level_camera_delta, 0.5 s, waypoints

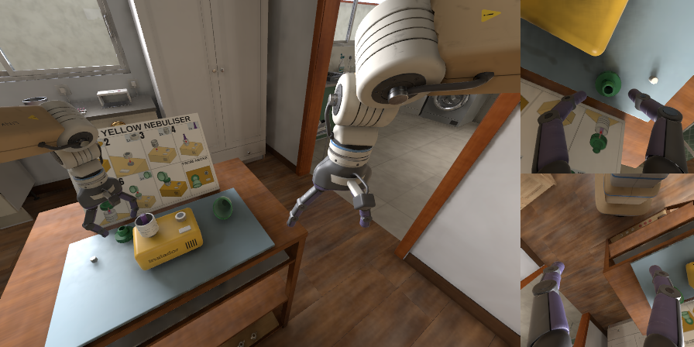R 137 308 269, 0 100 0, -100 0 1, 126, tips 0 -74 146, 0 74 147. L -403 442 381, 0 100 0, -50 0 -87, 63, tips 0 40 146, 0 -40 147. Base. Camera 511, 0 58 81, 100 0 0

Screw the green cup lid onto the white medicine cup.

R500500500 L499531498500501500500t500501500i500500500 B500500500
